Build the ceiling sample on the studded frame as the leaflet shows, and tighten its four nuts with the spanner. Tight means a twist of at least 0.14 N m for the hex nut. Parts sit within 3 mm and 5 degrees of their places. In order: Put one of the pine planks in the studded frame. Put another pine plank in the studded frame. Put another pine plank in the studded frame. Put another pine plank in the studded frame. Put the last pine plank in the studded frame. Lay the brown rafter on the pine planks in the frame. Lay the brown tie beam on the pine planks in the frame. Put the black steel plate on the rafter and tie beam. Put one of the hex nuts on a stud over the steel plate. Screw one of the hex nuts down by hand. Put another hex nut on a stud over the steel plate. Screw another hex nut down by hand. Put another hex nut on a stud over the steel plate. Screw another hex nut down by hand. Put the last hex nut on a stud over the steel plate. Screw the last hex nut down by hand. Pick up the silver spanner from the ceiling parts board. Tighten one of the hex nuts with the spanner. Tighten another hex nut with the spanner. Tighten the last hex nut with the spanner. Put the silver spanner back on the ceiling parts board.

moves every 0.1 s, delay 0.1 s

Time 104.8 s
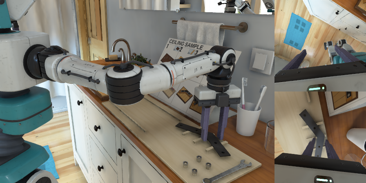C521 R559605414500600500599500513044e492546381 L337557544500600500591500458128e268516528

R500500500500500500460
R501501499500500500468
hold
hold
R500501500
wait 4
R500490500
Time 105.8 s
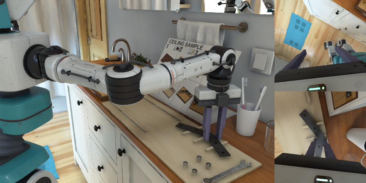C521 R559605414500600500599500513031e492546381 L337557544500600500591500458128e268516528

R500477501
R496466507
R491462515500499500500
R483472528500497500500
R475487539500496501500e501493503
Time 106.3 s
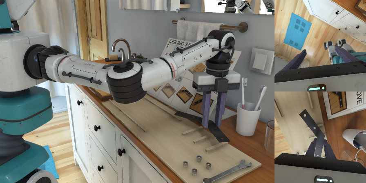C521 R557590419501600500599499514031e494545383 L337557544500600500591500458128e268516528

R471495544500497501500e503494504
R470499545500497501500e505501506
R471500546501496501500
R471500546501496501500
R470500546501496501500
